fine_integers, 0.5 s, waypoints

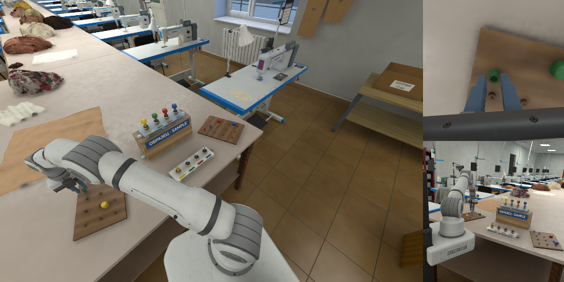R 574 493 49, 0 0 -100, 30 -95 0, 19. Base. Camera -5 113 730, 61 -32 -73, -46 -89 0
57447,49326,4890,31029,4777,-42,1922,0,0,0

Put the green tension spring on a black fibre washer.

57514,49190,3362,31030,4774,-16,1922,23,0,0
